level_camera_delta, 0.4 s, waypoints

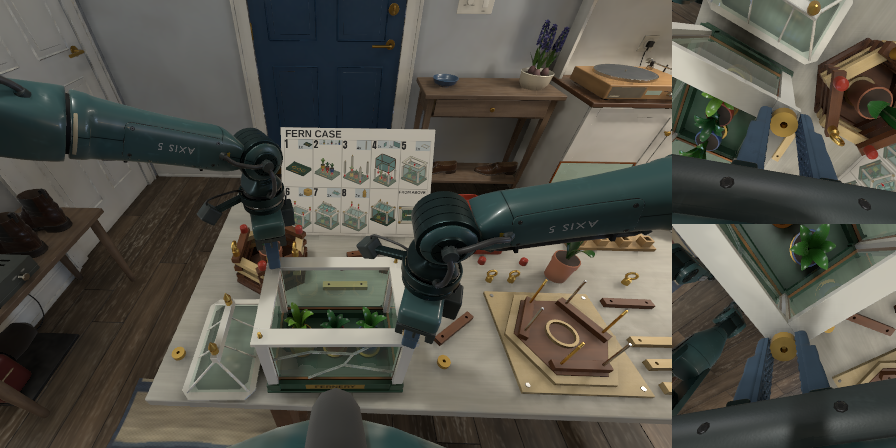R 114 431 240, 0 100 -1, 36 1 93, 22. L -117 430 390, -1 100 -2, -28 2 96, 25. Base. Head 0 42. Camera 636, 0 67 74, 100 0 0

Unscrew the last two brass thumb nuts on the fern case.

R500500499499601499515 L500499499499601498514 B500500500 E500500
